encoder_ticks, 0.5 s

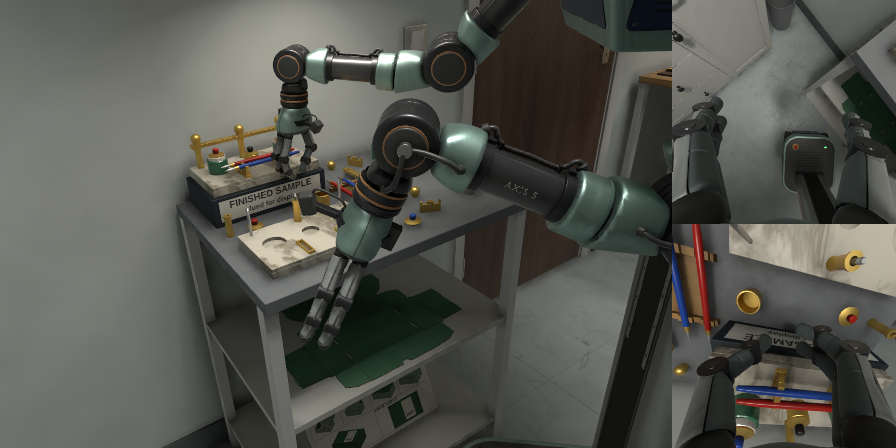R joints 34 7 61 6 -92 -61, 603 -302 103, 7 1 -100, 54 84 5, 26, tips 0 -22 145, 12 21 147, -12 21 147. L joints -13 1 125 1 -87 91, 427 237 145, 42 0 -91, 0 -100 0, 126, tips 0 75 145, 12 -74 147, -12 -74 147. Torso joints 882. Base. Camera 304 769 534, 17 -87 -46, -98 -16 -6
2437,2127,2744,2117,1006,1357,26,0,-22,145,12,21,147,-12,21,147,1903,2064,3471,2062,1054,3082,126,0,75,145,12,-74,147,-12,-74,147,882,0,0,2048

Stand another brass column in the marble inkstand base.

2421,2131,2774,2123,994,1359,27,0,-23,145,12,21,147,-12,21,147,1890,2055,3488,2054,1054,3076,126,0,75,145,12,-74,147,-12,-74,147,882,62,45,2180
